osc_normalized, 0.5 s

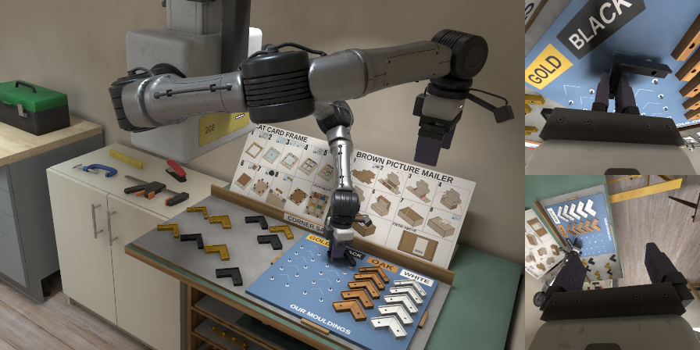R 584 -35 589, 0 0 -100, 0 -100 0, 94. L 310 310 54, -1 0 -100, 71 -70 -1, 13. Base. Camera 732 -906 902, -46 78 -43, 84 53 7

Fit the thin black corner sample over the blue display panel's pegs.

[0.000, 0.000, 0.000, 0.000, 0.000, 0.000, -1.00, -0.001, 0.001, -0.082, 0.000, 0.000, 0.000, 0.99, 0.000, 0.000, 0.000]
